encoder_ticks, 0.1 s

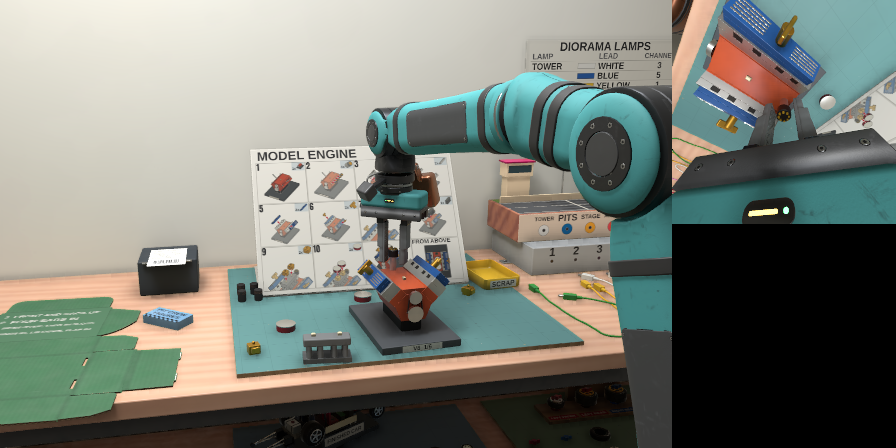R joints -30 12 86 0 82 46, 690 359 129, -1 0 -100, 28 96 0, 27. Camera -434 289 473, 96 15 -24, 15 -99 -1
1710,2190,3024,2049,2979,2574,27

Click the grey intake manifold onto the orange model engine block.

1710,2190,3020,2049,2983,2573,27
